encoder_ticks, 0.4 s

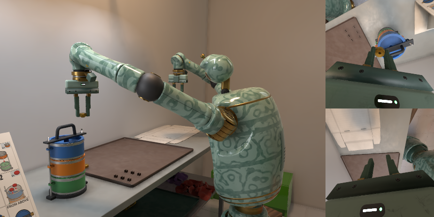R joints 149 59 -102 94 -129 153 64, 462 -356 308, -1 0 -100, -100 -1 1, 36. L joints 143 44 -114 53 -126 141 88, 577 432 298, -1 1 -100, 69 72 0, 25. Torso joints 202. Base. Camera -51 1268 462, 35 -93 -14, -93 -35 1
3748,2718,889,3121,584,3791,2774,36,3677,2545,750,2656,617,3657,3052,25,202,0,0,2048

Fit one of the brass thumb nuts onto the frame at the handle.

3748,2719,888,3120,584,3791,2773,36,3678,2544,750,2656,617,3657,3052,15,202,25,40,2050
